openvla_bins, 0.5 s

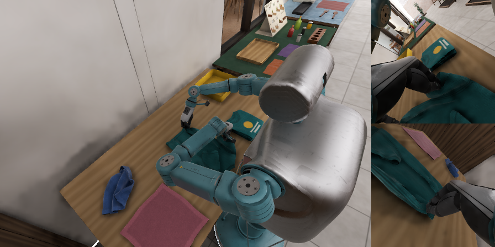R 13 19 1146, 7 66 74, -62 61 -49, 0, tips 14 40 125, 21 45 124, 6 50 127. L 217 76 1022, 6 66 75, -53 66 -53, 0, tips 15 -39 125, 21 -51 126, 5 -49 126. Base. Camera 1719, -7 -66 -75

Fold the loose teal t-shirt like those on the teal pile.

120 132 118 128 128 128 0 128 128 128 128 128 128 128 128 128 104 148 101 130 153 156 0 128 128 128 128 128 128 128 128 128 128 128 128
